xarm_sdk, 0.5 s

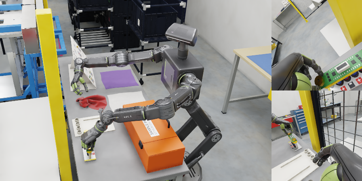R 637 -136 142, -39 64 -66, 79 60 12, 40, tips 15 19 125, 24 74 125, 7 74 125, -10 40 66, -22 39 59. L 663 338 94, 0 0 -100, -100 -4 0, 4, tips 4 -33 124, 26 -60 125, 6 -44 75, -10 -41 67, -21 -40 60. Base. Camera 758 1541 1257, -23 -80 -55, -97 25 3
right.set_servo_cartesian([636.9, -136.2, 142.3, 170.0, -47.5, 134.8])
right.set_gripper_position(353)
right.move_thumb(14.8, 19.2, 124.7)
right.move_index(23.7, 73.9, 125.3)
right.move_middle(6.5, 74.2, 125.2)
right.move_ring(-9.6, 40.3, 65.7)
right.move_little(-21.5, 38.5, 59.3)
left.set_servo_cartesian([663.2, 338.0, 94.4, 179.9, 0.0, -87.9])
left.set_gripper_position(32)
left.move_thumb(4.1, -33.4, 124.4)
left.move_index(26.4, -60.0, 125.1)
left.move_middle(6.5, -43.9, 75.1)
left.move_ring(-9.7, -41.1, 66.8)
left.move_little(-21.3, -39.8, 60.2)
base.move(0.0, 0.0, 0.0)

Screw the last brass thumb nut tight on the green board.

right.set_servo_cartesian([637.0, -135.9, 142.3, 170.0, -47.5, 134.8])
right.set_gripper_position(357)
right.move_thumb(14.9, 19.3, 124.7)
right.move_middle(6.6, 74.4, 125.6)
right.move_ring(-9.7, 40.3, 65.4)
right.move_little(-21.2, 38.8, 58.6)
left.set_servo_cartesian([663.4, 338.5, 93.7, 179.9, 0.1, -87.9])
left.set_gripper_position(68)
left.move_thumb(0.2, -29.1, 124.5)
left.move_index(29.2, -64.3, 125.3)
left.move_middle(6.4, -44.0, 74.3)
left.move_ring(-9.7, -41.1, 66.1)
left.move_little(-21.1, -39.8, 60.3)
base.move(0.2, 0.2, 0.0)
